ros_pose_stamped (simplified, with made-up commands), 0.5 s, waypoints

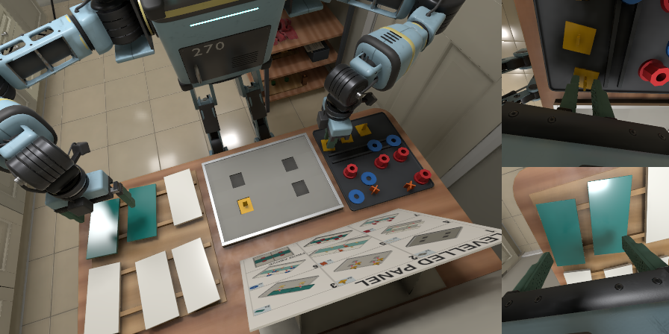R 464 -401 107, 1 0 -100, 2 100 0, 110. L 420 199 31, 1 0 -100, 97 -22 1, 20. Base. Camera 811 -108 701, -50 9 -86, 30 95 -7
right_pose: {position: {x: 0.4642, y: -0.4015, z: 0.1071}, orientation: {x: 0.008, y: 1.000, z: 0.001, w: 0.007}}
right_gripper: {position: 0.1100}
left_pose: {position: {x: 0.4200, y: 0.1994, z: 0.0314}, orientation: {x: 0.782, y: 0.623, z: 0.002, w: 0.004}}
left_gripper: {position: 0.0205}
base: {forward: 0.0000, left: 0.0000, turn_left: 0.000}

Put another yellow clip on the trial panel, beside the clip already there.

right_pose: {position: {x: 0.4642, y: -0.4013, z: 0.1071}, orientation: {x: 0.008, y: 1.000, z: 0.001, w: 0.007}}
left_pose: {position: {x: 0.4201, y: 0.1993, z: 0.0358}, orientation: {x: 0.782, y: 0.623, z: 0.002, w: 0.004}}
left_gripper: {position: 0.0005}
base: {forward: -0.0001, left: 0.0000, turn_left: 0.000}
